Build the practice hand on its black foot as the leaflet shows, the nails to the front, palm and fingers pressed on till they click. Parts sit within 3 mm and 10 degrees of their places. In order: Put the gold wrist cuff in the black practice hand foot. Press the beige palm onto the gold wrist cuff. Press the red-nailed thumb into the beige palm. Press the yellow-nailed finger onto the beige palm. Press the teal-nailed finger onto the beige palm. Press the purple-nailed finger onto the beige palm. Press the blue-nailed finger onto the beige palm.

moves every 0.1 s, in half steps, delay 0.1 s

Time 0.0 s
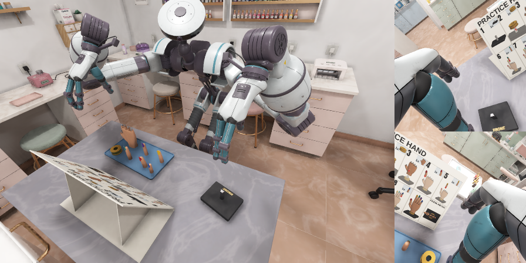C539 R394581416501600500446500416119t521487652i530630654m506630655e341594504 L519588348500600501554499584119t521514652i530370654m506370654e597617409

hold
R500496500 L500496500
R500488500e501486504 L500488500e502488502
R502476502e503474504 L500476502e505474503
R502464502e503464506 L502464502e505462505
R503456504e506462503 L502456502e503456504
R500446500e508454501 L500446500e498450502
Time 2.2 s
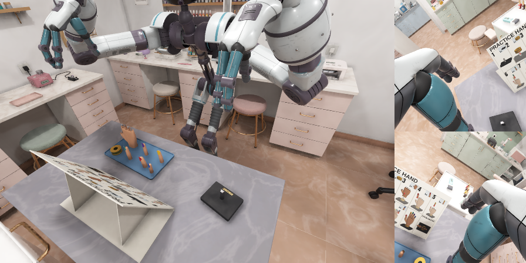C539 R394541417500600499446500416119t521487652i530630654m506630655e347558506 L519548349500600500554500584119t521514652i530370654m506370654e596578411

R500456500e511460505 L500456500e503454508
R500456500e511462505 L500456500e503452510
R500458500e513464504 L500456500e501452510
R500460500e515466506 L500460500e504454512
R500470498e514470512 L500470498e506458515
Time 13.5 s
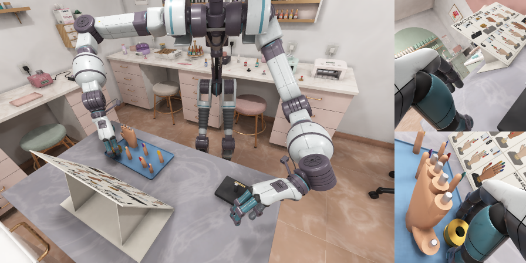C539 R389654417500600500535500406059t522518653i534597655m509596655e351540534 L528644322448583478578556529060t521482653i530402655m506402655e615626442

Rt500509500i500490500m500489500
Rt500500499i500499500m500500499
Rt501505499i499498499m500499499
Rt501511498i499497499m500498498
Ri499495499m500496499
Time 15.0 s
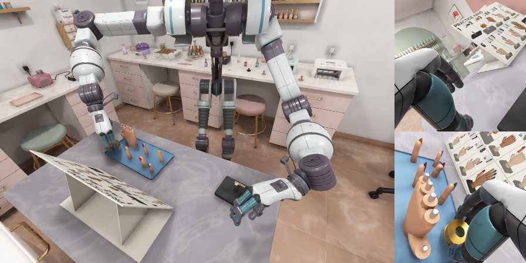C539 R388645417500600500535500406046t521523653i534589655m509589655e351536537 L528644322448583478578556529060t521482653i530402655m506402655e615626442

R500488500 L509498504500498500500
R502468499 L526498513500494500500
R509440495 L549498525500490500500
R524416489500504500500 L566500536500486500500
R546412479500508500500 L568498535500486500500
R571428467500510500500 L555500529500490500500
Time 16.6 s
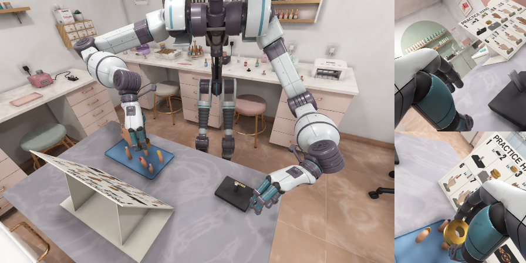C539 R438625394501600500509500400046t521523653i534589655m509589655e356563504 L545643330452583472574556538060t521482653i530402655m506402655e629628456

R608502451500516500500e561576383
R608504451500516500500e571572385
R608504451498518501500e578564385
R607502449498518501500
R608504451501516502500
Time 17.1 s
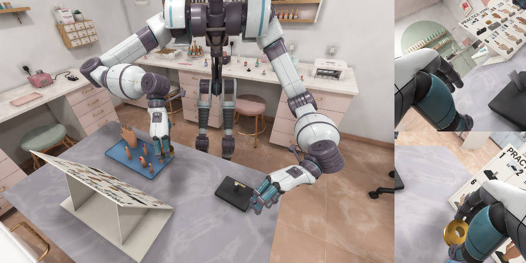C539 R465626381501600500494500400046t521523653i534589655m509589655e371581475 L545643330452583472574556537060t521482653i530402655m506402655e629628456

R608504451501516502500
R608504451498516501500e602536404
R606504452498516501500e603528410 L500500500
R605502450498516501500e606522415
R606504452500516500500e612524421
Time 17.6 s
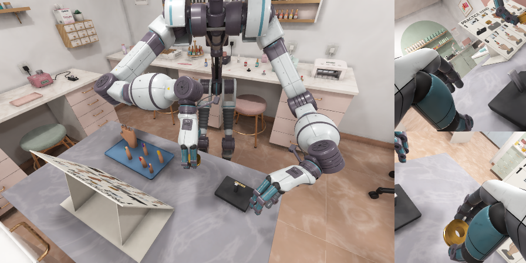C539 R492626368501600500479500402046t521523653i534589655m509589655e396592450 L545643330452583472574556537060t521482653i530402655m506402655e629627456

R607502449500516500500e615518426
R608504451500516500500e616512433
R603510454498514501500e613508444
R593518457498514501500e604508456
R569530468498510501500e579512474
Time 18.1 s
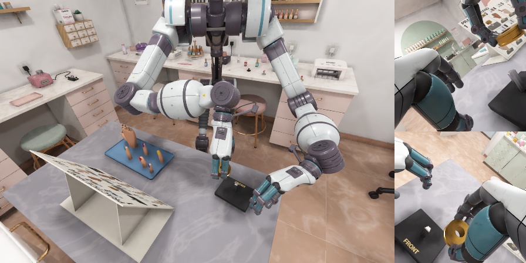C539 R518627356501600501465501406046t521523653i534589655m509589655e425596432 L545643330452583472574556538060t521482653i530402655m506402655e629628456

R539542483497506499500e543516492
R512538493497502499500
hold
hold
hold
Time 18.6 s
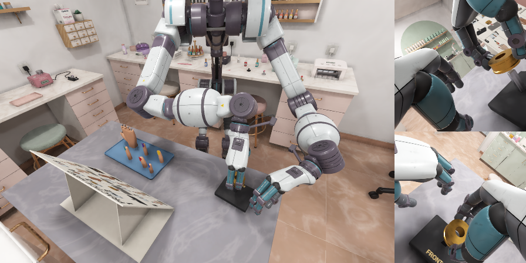C539 R528635352501600500460500408046t521523653i534589655m509589655e436598429 L544643330452583472574556537060t521482653i530402655m506402655e629628456

Rt502512498
hold
hold
R498514501
R498528501
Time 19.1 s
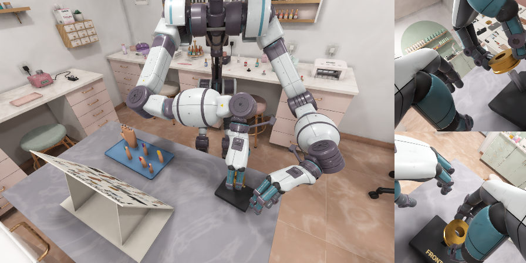C539 R528635352501600499460500408046t522523653i534589655m509588654e436598429 L545643330451583472574556537060t521482653i530402655m506402655e629628456

R499540503
R501544502
R501550502
R500552500e500516512
R500542500
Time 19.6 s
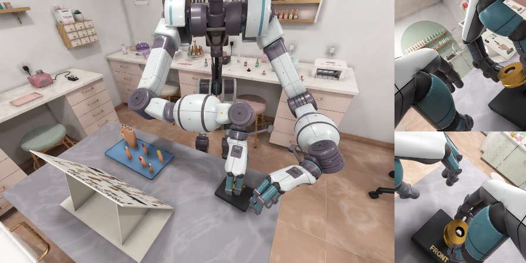C539 R528644352501600500461500408046t522523653i534589655m509588654e436603432 L544643330452583472574556537060t521482653i530402655m506402655e629628456

R500528500
R501512502
hold
hold
Rt501510499i500495499m500496499
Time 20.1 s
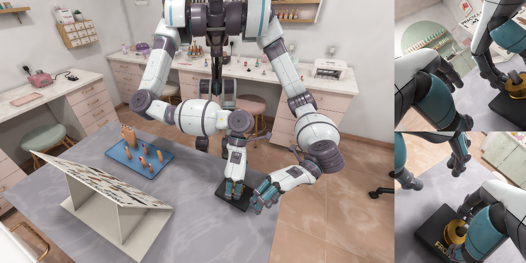C539 R528650352501600499460500408046t522523653i534589655m509588654e436605433 L544643330452583472574556537060t521482653i530402655m506402655e629628456

Rt500503500i500498500m500499500
Rt500499500i500501500m500501500
R500502500
Rt500499500i500501500m500501500
Rt500499500m500501500
Rt500497500i499503500m500503500
Rt500494500i499509500m500509500
Rt500492500i500510500m500510500
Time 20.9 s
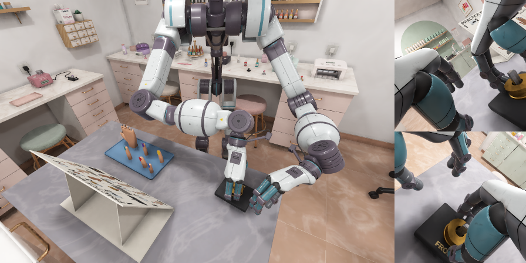C539 R528651352501600499460500408054t522519653i533593655m509592655e436605433 L544643330451583472574556537060t521482653i530402655m506402655e629628456

Rt500496500
Rt500499500
Rt500501500
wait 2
R498476501500496500500t500502500i500498500m500498500
R497452502498490501500t500505500i500495500m500495500
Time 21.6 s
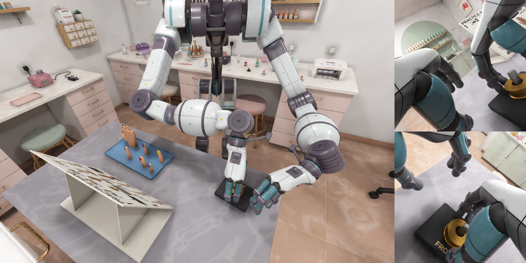C539 R528651352501600500461500408067t522514653i534602655m509601655e436605433 L544643330452583472574556537060t521482653i530402655m506402655e629628456

R490428506498478501500t500505500e462462489
R480426513499468503500t500505500i500495500m500495500e441456494
R460438523499460503500t500504500i500496500m500496500
R445462533499458503500t500501500m500499500
R436478541498458501500t500508499i500494499m500496499
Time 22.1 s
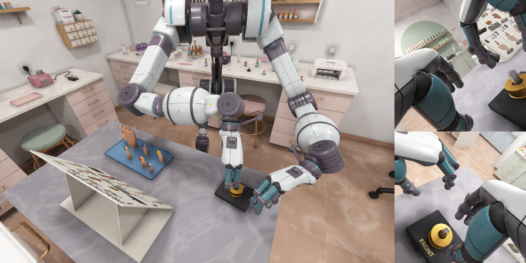C539 R522635355499600498484498401053t522521653i534594655m509594655e425597432 L545643330451583472574556537060t521482653i530402655m506402655e629628456

R436480541498458501500t499501500i500499499m500499500
R434484542498458501500t499500500e398464551
R436484541499458503500i500502500
R436486541499458503500t500499500
R437486542498458501500
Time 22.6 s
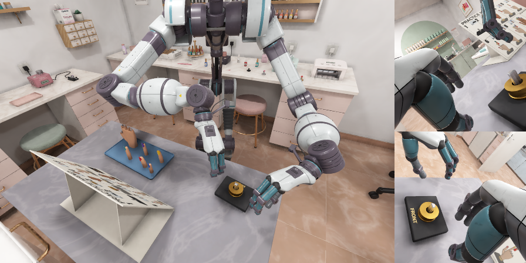C539 R507630365498600494520495402050t521523653i534593654m509593655e400589444 L545643330451583472574556537060t521482653i530402655m506402655e629628456

R436486541498458501500
R436486541498458501500
R436486538499458503500
R436486538499458503500e430442562
R436484541501456502500
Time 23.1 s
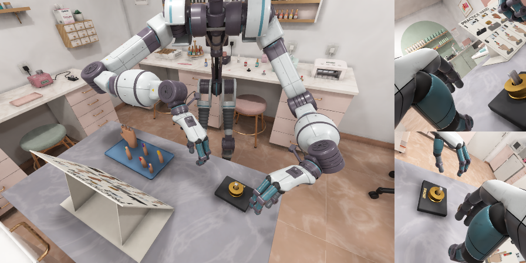C539 R491626375498600491554493416050t521523653i534593654m509593655e380579460 L544643330451583472574556537060t521482653i530402655m506402655e629628456

R434486542500458500500
R433486540498458501500
R432486543499458503500
R432484543499458503500
R432484543501458502500
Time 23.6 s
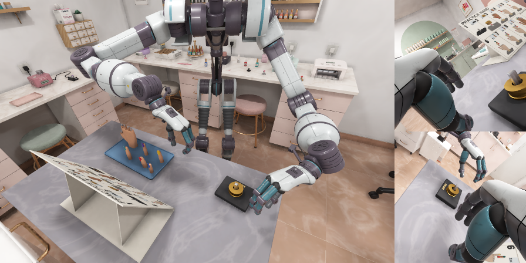C539 R475622386499599488581494442050t521523653i534593654m509593655e366566475 L544643330451583472574556537060t521482653i530402655m506402655e629628456

R431486541501458502500
R431484541499458503500
R431486541497458504500
R431486541497458502500
R434486542495458503500
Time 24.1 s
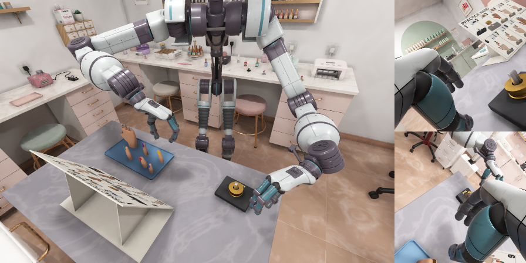C539 R458618396501599484597495475050t521523653i534593654m509593655e358557491 L544643330451583472574556537060t521482653i530402655m506402655e629628456

R434486542492460502500
R436488541489460501500
R435488539489460501500
R437488540489460501500
R437488540488460500500
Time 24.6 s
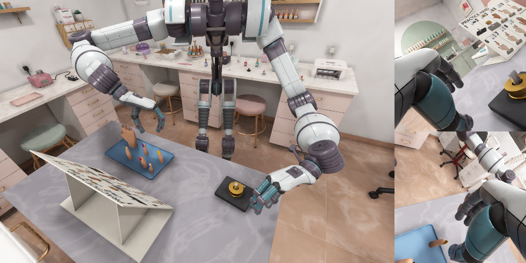C539 R443615406507597476599495510050t521523653i534593654m509593655e354552505 L544643330451583472574556537060t521482653i530402655m506402655e629628456

R436488538491460500500
R435486539494458501500e495478528
R435486539499458503500e496480518
R436486538500458504500
R435486536504458507500
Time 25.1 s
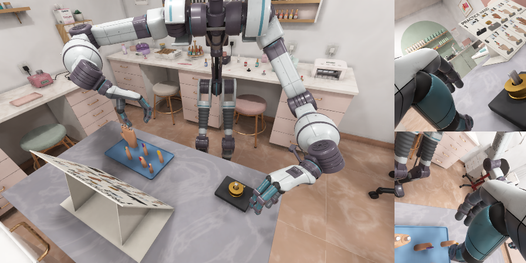C539 R427611416517595473589497545050t521523653i534593654m509593655e352546514 L544643330451583472574556537060t521482653i530402655m506402655e629627456

R434486537505458509500
R435488536507460512500
R440492536506460515500
R450506530506462515500
R460518523506466515500
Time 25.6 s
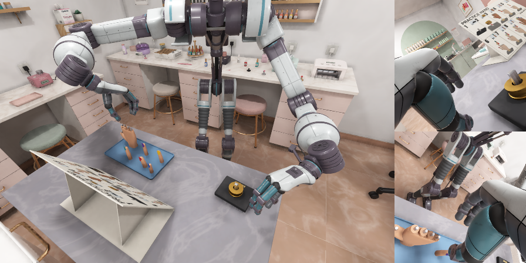C539 R412608425517597481568502573050t521523653i534593654m509593655e351545516 L544643330451583472574556537060t521482653i530402655m506402655e629627456

R476530514505474513500
R488530507504482511500
R497522502504490507500
hold
hold
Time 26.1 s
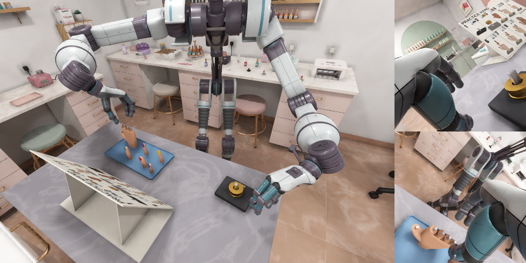C539 R407614428512598486554505584050t521523653i534593654m509593655e352547513 L544643330452583472574556538060t521482653i530402655m506402655e629627456

hold
R500514500504500503500
R502532499509498504500
R503556498513498507500e506522467
R503568496513500507500e507522464
R502572499507500505500
